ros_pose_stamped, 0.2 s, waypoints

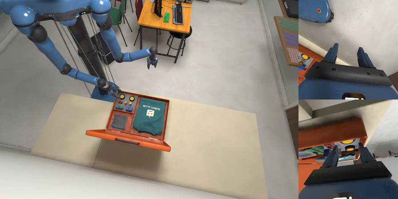R 335 181 75, 33 58 -74, -87 50 1, 62. L 191 562 196, 0 0 -100, 0 100 0, 60. Base. Camera 1042 169 1377, -39 19 -90, 33 94 5
right_pose: {position: {x: 0.3349, y: 0.1815, z: 0.0748}, orientation: {x: -0.466, y: 0.809, z: 0.182, w: 0.308}}
right_gripper: {position: 0.0623}
left_pose: {position: {x: 0.1914, y: 0.5624, z: 0.1958}, orientation: {x: -0.001, y: -1.000, z: -0.001, w: 0.001}}
left_gripper: {position: 0.0603}
base: {forward: 0.0000, left: 0.0000, turn_left: 0.000}

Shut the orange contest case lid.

right_pose: {position: {x: 0.3333, y: 0.1792, z: 0.0802}, orientation: {x: -0.467, y: 0.807, z: 0.179, w: 0.313}}
left_pose: {position: {x: 0.1911, y: 0.5623, z: 0.1957}, orientation: {x: -0.004, y: -1.000, z: -0.001, w: 0.000}}
base: {forward: 0.0007, left: 0.0001, turn_left: -0.001}
